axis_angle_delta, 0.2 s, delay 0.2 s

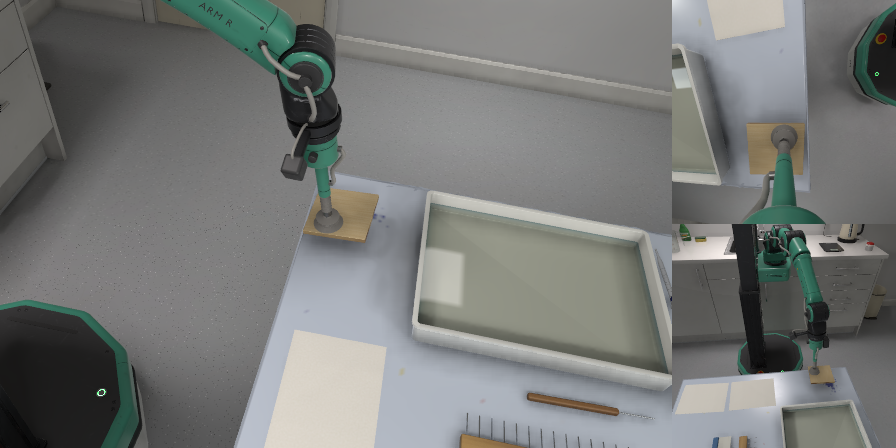R 173 -621 37, 4 -17 -99, 0 99 -17, 0. Camera -444 -692 677, 69 7 -72, 18 -98 9

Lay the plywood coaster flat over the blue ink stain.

position: 3.6 -2.9 -1.0; rotation: -0.92 -0.39 0.00 2.1
